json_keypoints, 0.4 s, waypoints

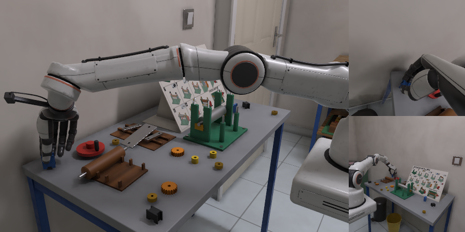R 814 453 50, 11 18 -98, 83 -56 0, 14, tips 22 49 176, 30 84 178, 6 83 178, -18 79 173, -39 81 155. Base. Camera 51 881 496, 54 -76 -38, -81 -58 1
{"arm": {"points": [800.6, 431.8, 167.0, 800.4, 462.3, 49.8, 828.4, 443.4, 49.7], "thumb": [21.5, 48.7, 176.0], "index": [29.6, 84.1, 178.0], "middle": [5.6, 83.5, 177.7], "ring": [-17.6, 79.0, 172.6], "little": [-38.7, 81.2, 155.4]}, "base": [0.0, 0.0, 0.000]}

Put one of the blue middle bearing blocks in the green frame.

{"arm": {"points": [776.5, 390.8, 198.0, 784.7, 417.6, 80.8, 800.6, 405.0, 80.8], "thumb": [21.8, 63.0, 171.7], "index": [29.4, 75.0, 175.0], "middle": [6.0, 77.3, 175.1], "little": [-39.1, 82.1, 155.4]}, "base": [0.0, -0.1, -0.001]}
